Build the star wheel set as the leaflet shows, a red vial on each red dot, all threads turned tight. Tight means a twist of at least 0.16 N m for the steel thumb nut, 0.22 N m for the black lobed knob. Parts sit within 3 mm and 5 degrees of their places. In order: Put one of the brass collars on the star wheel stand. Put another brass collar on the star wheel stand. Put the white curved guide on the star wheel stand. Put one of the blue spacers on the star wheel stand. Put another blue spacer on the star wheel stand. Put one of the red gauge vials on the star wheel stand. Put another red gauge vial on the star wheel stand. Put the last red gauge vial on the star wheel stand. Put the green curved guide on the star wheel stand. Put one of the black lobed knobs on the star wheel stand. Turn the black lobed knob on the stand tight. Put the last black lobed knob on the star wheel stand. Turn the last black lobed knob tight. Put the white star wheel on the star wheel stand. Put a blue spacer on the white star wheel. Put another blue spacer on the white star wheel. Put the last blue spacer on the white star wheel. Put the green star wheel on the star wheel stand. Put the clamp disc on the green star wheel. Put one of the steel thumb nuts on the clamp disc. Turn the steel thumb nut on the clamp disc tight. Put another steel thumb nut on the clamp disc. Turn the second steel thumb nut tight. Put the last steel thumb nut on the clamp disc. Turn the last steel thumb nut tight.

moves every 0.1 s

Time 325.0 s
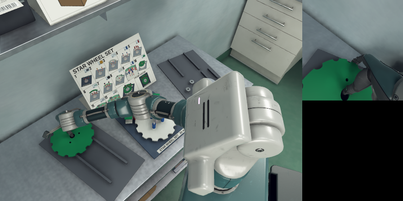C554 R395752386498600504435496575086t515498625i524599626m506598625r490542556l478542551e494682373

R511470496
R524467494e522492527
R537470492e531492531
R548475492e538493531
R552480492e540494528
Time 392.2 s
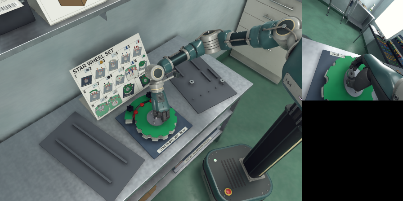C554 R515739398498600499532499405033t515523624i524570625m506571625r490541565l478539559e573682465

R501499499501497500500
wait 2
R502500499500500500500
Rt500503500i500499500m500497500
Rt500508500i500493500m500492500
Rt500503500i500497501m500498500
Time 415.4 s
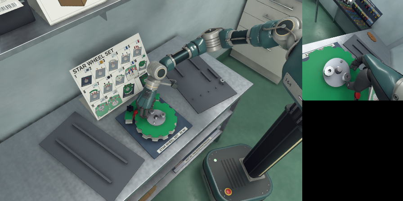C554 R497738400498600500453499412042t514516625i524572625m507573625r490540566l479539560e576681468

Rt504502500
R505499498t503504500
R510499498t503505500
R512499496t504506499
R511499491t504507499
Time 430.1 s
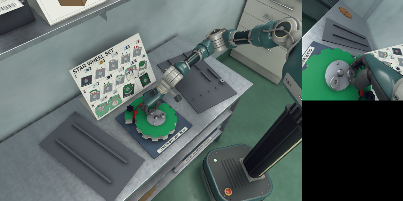C554 R501739403500600501407500464016t510532623i524563625m505563624r490541557l478541552e583685472

R501499499500508500500t510525490r500501499l500501499
hold
Rt512526490r499501499
hold
Rt507513496i499494498m500494498r500501500
Rt499500500i500499500m500499500r501500500
Rt500499500i500501500m500501500
R501499499t500499500i500502500m500502500
Rt501499500i500502500m500502500
Rt501498500i500503500m500503500
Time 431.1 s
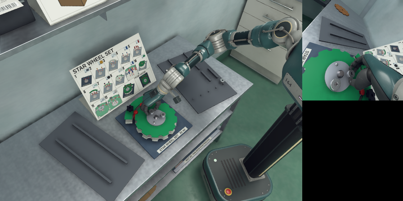C554 R501739403500600501405500468021t509529624i524565625m505565625r491542556l478542551e583686472

Rt503493500i500506500m500505500r499500503l500498502
Rt504494500i500504500r499499504l500499502
Rt504496500i500503500m501503500r500497504l501498505
Rr500499505l500500504
R501495500t502500500r500500504l500499502
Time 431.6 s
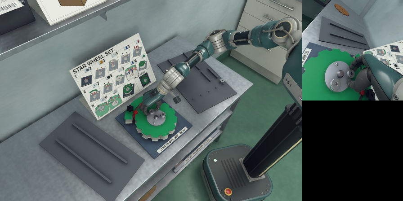C554 R501739403500600501405500468033t514523624i524570625m506570625r490540562l478540556e583686471

R502488500t501500501r500501503l500500502
R507480503500501500500r500500502
R518475509500502500500r500500502
R530477517500503500500l500500502
R539484524500504500500
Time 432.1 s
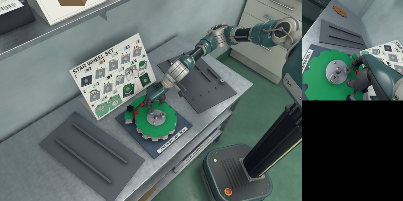C554 R508730407500600501404500471033t515523624i524571625m506570625r490540566l478540558e586681479

R544491527500504500500
R546495528500504500500l501499501
R546497528501504500500
R546499528500504500500
R547500528500504500500
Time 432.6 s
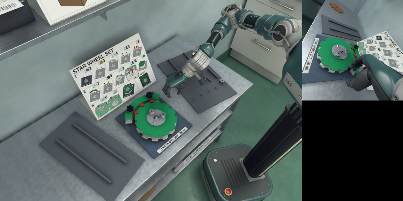C554 R531727423498600501402499479033t515523625i524571625m506570625r490540566l479539560e602664496

R547500528500504499500
R546500527500504499500
R546501527500504499500
R547502527500504500500
R547502528500505500500
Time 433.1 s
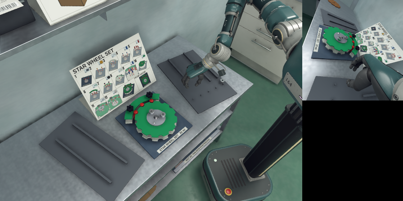C554 R555728439498600501401498486033t515523625i524571625m506570625r490540566l479539560e606628502

R546503528500505499500
R546504528500504499500
R546505528500504500500
R545507528500505500500
R545510527500505500500
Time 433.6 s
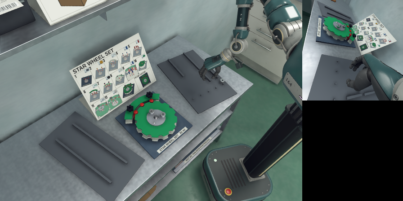C554 R579731454498600501400498494033t515523625i524571625m506570625r490540566l479539560e607613500

R545512527501504500500
R544516526501503500500
R542521525500504499500
R536526521500504499500
R527530516
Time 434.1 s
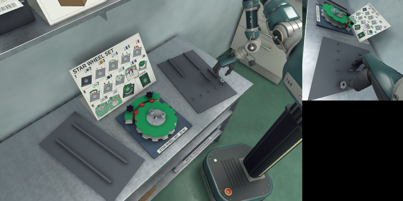C554 R601741467498600501400498501033t515523625i524571625m506570625r490540566l479539560e608620502

R517528509500501500500
R508522504500501500500
R502513501
R500505499
hold
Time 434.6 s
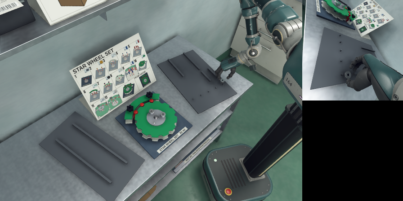C554 R605751470498600501400498502033t515523625i524571625m506570625r490540566l479539560e610631503

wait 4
R499500499
hold
hold
hold
R500504500
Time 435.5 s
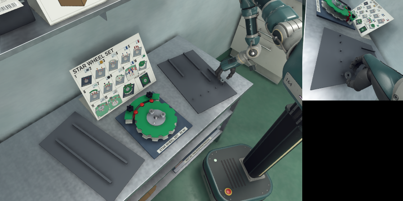C554 R605751470498600501400498502033t515523625i524571625m506570625r490540566l479539560e610631503

R500508501
R500512500
R500513500
R500511499
R500507499
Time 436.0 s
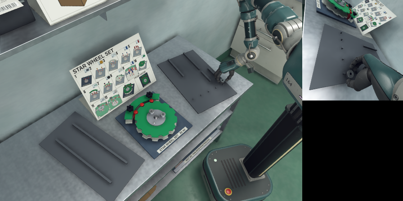C554 R605756471498600501400498502033t515523625i524571625m506570625r490540566l479539560e610636504

hold
hold
Rt500503500i500498500m500498500
Rt500506500i500496500m500496500
Ri500496500m500496500
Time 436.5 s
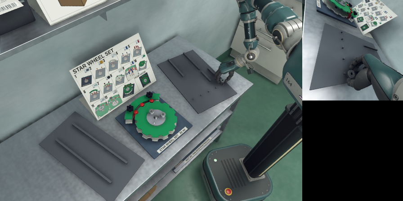C554 R605757470498600501400498502028t515525625i524569625m506568625r490540566l479539560e611637504

Rt500505500i500496500m500496500
Rt500504500i500496500m500496500
Rt500501500i500498500m500499500
Rt501506498i499498499m500498499r500500499l500501499
Rt502513496i499496498m500496498r500500497l500500497
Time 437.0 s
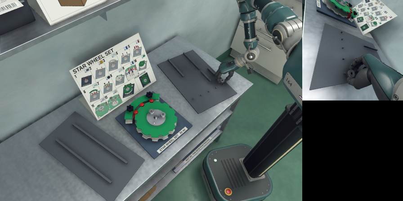C554 R605757470498600501400498502020t515530624i524566625m506565625r490540565l479539559e611637504

Rt502517494i499493498m500494497l501500497
Rt501515495i499492498r500500497l501500497
Ri499491498m500493498r500500497l501501497
Rr500500497
Rr500500497l500500498
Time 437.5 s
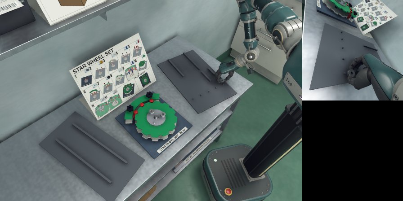C554 R605757470498600501400498502018t515532624i524566625m507564625r490540561l479540555e611637504

R500498499t502514496r500500497l500500498
R500491499
R499482498m499493497r500501498l500501498
R492471493500498500500
R484463486500496500500
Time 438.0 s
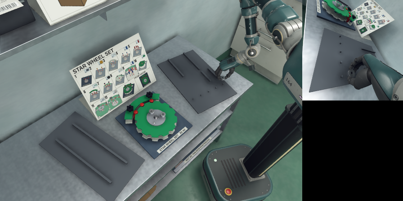C554 R603748469498600501400498500018t515531624i524565625m506564624r491541557l479541552e609630503

R473464477500494500500r499501499l500501499
R465471471500492500500
R460478468500492500500
R459483466499492500500r500501499
R459487465499491501500
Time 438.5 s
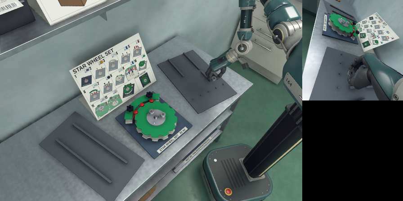C554 R583735454499600501401499487018t515531624i524565625m506564624r490542556l478541551e608617501

R458489465499491501500
R457491465499491500500
R457492464499491500500
R458494464500491501500
R457495465500492501500
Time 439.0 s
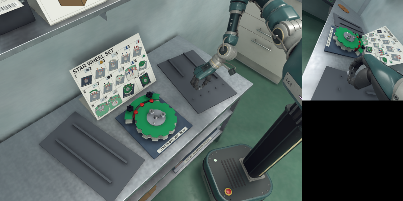C554 R561731436498600500404498471018t515531624i524565625m506564624r490542556l478541551e607626502

R457496465500492501500
R457496465500491500500
R458497465500491500500
R457497465499491501500
R457498465499491501500
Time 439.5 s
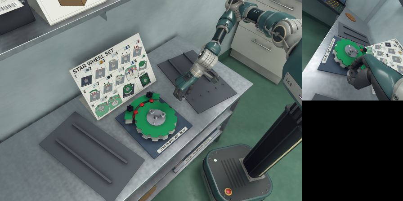C554 R538729417499600498410498456018t515531624i524565625m506564624r490542556l478541551e605658499

R458499464500491500500
R459499464500491500500
R459500464500490501500
R458501465500491501500e466522466
R459503466499491501500
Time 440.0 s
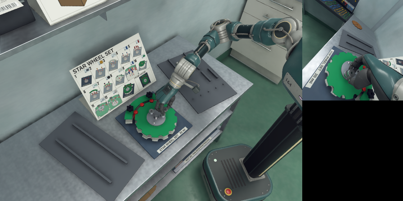C554 R515729398500600498419499441018t515531624i524565625m506564624r490542556l478541551e588678482

R464507470499492500500
R471512475500494500500
R483513485500497501500
R493512493500498501500
R500508499
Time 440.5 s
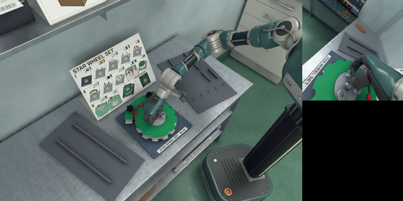C554 R504735389501600498425499434018t515531624i524565625m506564624r490542556l478541551e578684468

hold
hold
hold
Ri498491497m500494498r500501500
hold
hold
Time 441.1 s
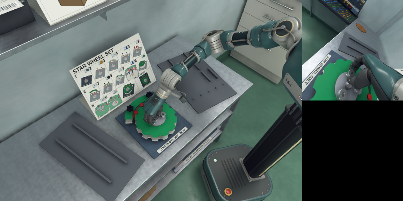C554 R504735389500600498424499434018t515531624i524565625m506563624r490543556l478541551e578684468

R502499499
hold
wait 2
R501501499
R501503500500500499500
R501504500
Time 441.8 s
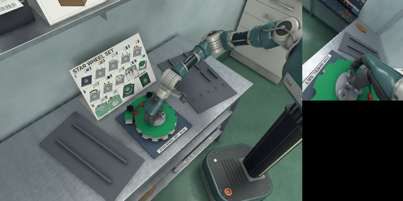C554 R505736389501600498424499434018t515531624i524565625m506563624r490543556l478541551e578684468

R501503499
R501502498
R501502499
hold
hold
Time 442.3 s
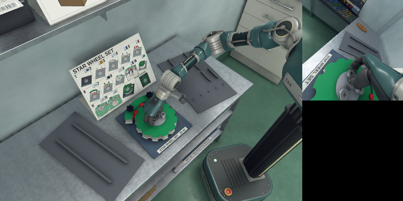C554 R504738389501600498425500434018t515531624i524565625m506563624r490543556l478541551e579685468

R501500499500508500500
R501500499500516499500
R502500499500520500500
R502500499500520500500
R502500499500520500500
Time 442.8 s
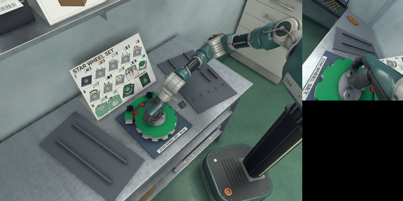C554 R505738389501600497410500456018t514531624i524565625m506563624r490543556l478541551e581689466

R502500499500519500500t502511497i499494498m500496498
R501500499500512500500t501504499i500498499m500499499
Rt500499500i500501500m500501500
Rt501499500i500501500m500501500
Rt501498500i500502500m500502500
Rt501498500i500503500m500502500
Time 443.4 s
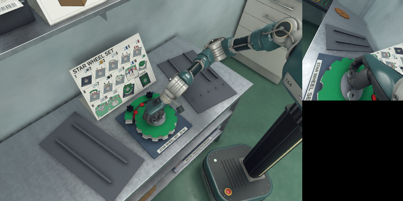C554 R505738389501600496404500473022t514529624i524566625m506565624r490543556l478541551e582692463

Rt500498500m500502500
Rt500498500i500501500
Rt500496500i500501500m500503500r500498504l501498503
R499499500501498501500t501495501i500503501m500505501r500499504l500498505
R496498501502496501500r500498507l500499504
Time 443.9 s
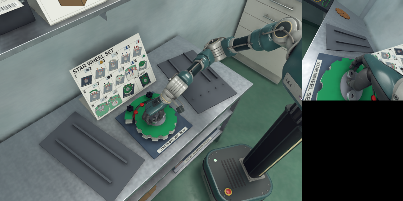C554 R504738389500600497404500471032t514523625i524571625m506570625r490541560l478540555e581692463

R494498502502495501500t501497500l500500502
R493498502502494501500r500499505l500500502
R493498502502494501500i500501500r500500502
R494498501502495501500r500500502l500500502
R497499500t500502500
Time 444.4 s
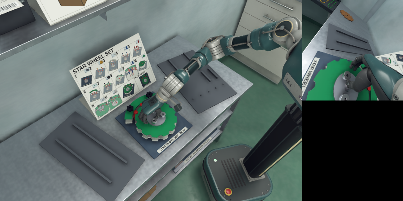C554 R500737390499600501408500462037t515520624i524572626m506572625r490540566l478540558e579689463

Rl501500502
hold
R501499499t501503500
R501499498
R504499494
R507500489
R506500485
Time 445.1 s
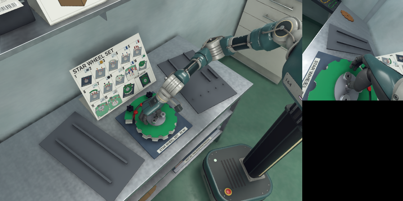C554 R501737389499600501408500462037t512520625i524572626m506572625r490540566l479540559e579690462

R502499484t504504500
R497499485t506506499
R492499488t506509499
R489499492t504512498
R487499497t500512498
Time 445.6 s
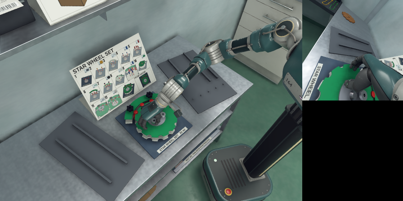C554 R499737382499600501408500462038t519519625i524572626m506572625r490540566l479540559e576691457

R487500503t498509499
R489500508t496505499
R495500511t496501500
R501499514t496498500e502494512
R508499511t498494501
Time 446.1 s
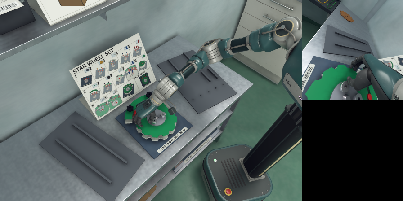C554 R494737387499600501408499462027t516530623i524572626m506572625r490540566l479540559e575689458

R512500509t498491502
R514500503t499490502
R515501500t501488502
R515501494t503489502
R513501490t505492501
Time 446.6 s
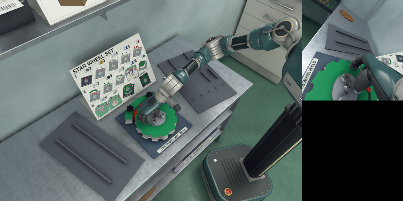C554 R500737390499600501408499462038t511519625i524572626m506572625r490540566l479540559e578689463

R508500487t505496501
R501499486t504500500
R496499488t501504500
R493500491t499506499
R490500494t498508499
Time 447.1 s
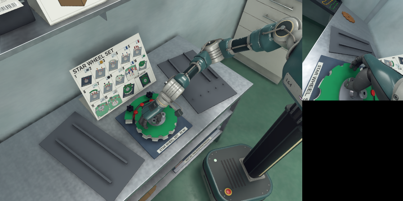C554 R500738383499600501408500462042t518515625i524572626m506572625r490540566l479540559e577691458

R488499497t497509499
R486499503t496510499
R487499509t495509498
R493499515t493506498
R500500517t493501499
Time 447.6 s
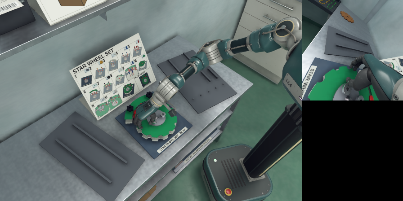C554 R494737385499600501408500462029t517528623i524572626m506572625r490540566l479540559e575690457

R508500513t494497500
R512500508t497495501
R514500503t499494501
R513500500t501493502
R513500495t503493502
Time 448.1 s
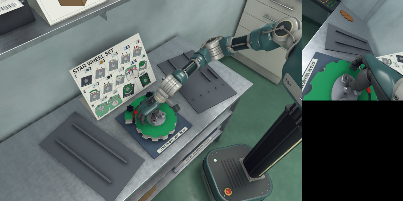C554 R499738390499600501408499462032t509525623i524572626m506572625r490540566l479540559e578690462

R512500491t505494502
R508499487t507496501
R502499485t508498501
R496499486t506502500
R492499490
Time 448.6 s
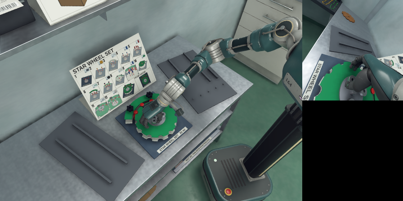C554 R501738384499600501408500462042t517515625i524572626m506572625r490540566l479540559e578691459

R489500494t501506499
R488499498t499507499
R487499503t497508499
R488499508t495507499
R493499513t493506499
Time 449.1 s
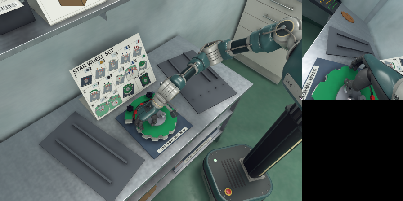C554 R495738383499600501408500462034t521523624i524572626m506572625r490540566l479540559e575691455

R500500516t492502499
R507501515t492498500
R512501511t493494501e506496514
R515501505t496491501
R515501501t499490502
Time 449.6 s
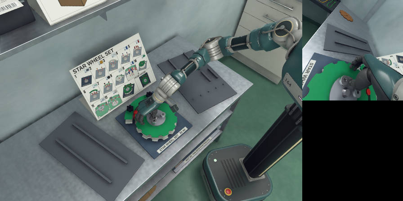C554 R497738390499600501407499462029t510528623i524572626m506572625r490540566l479540559e577689461

R514501495t502490501
R513500491t504492501
R508500488t506495501
R502500487t506499501
R496499488t504502500
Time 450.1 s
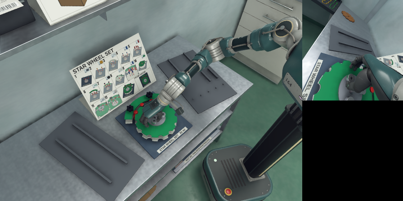C554 R502738386499600501408500462043t513514625i524572626m506572625r490540566l479540559e578691460

R492499490t503505500
R489499494t502507500
R488499497t500509500
R487499503t498510499
R488500509t495509499
